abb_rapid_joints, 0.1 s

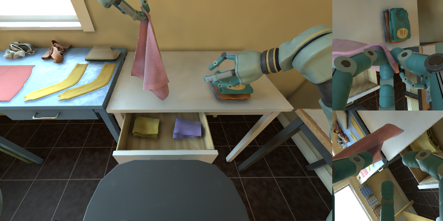R joints 61 51 -31 125 110 -91 -99, 498 -160 1025, 49 63 -60, -80 7 -59, 42, tips 0 -29 147, 25 14 146, -25 14 147. L joints 113 37 -77 90 128 -77 -155, 583 68 1186, 44 -63 -64, 37 -52 77, 2, tips 0 12 146, 5 -5 144, -6 -5 144. Torso joints 262. Base. Head 0 49. Camera 104 0 1295, 66 0 -75, 0 -100 0
T_ROB_R: MoveAbsJ [60.8,51.4,-31.0,125.2,110.4,-91.3,-99.5], vmax, fine, tool0;
T_ROB_R: g_MoveTo 41.9;
T_ROB_R: Set_thumb [0.0,-29.1,146.7];
T_ROB_R: Set_index [24.9,14.5,146.2];
T_ROB_R: Set_middle [-25.1,14.2,146.5];
T_ROB_L: MoveAbsJ [112.6,37.3,-77.5,89.9,127.9,-76.6,-154.7], vmax, fine, tool0;
T_ROB_L: g_MoveTo 1.5;
T_ROB_L: Set_thumb [0.0,12.0,145.5];
T_ROB_L: Set_index [5.0,-4.5,144.3];
T_ROB_L: Set_middle [-5.8,-4.8,143.9];
Set_torso [262.0];
Set_base [0.0,0.0,0.0];
Set_head [0.1,48.7];

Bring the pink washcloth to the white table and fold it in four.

T_ROB_R: MoveAbsJ [60.0,49.2,-31.6,120.2,113.3,-89.3,-99.0], vmax, fine, tool0;
T_ROB_R: g_MoveTo 42.4;
T_ROB_R: Set_thumb [0.0,-29.4,146.7];
T_ROB_R: Set_index [25.3,14.6,146.3];
T_ROB_R: Set_middle [-25.5,14.3,146.6];
T_ROB_L: g_MoveTo 0.0;
T_ROB_L: Set_thumb [0.0,1.7,139.8];
T_ROB_L: Set_index [-5.8,2.9,136.5];
T_ROB_L: Set_middle [4.7,2.7,136.6];
Set_base [0.0,-0.1,0.0];
Set_head [-0.1,48.7];
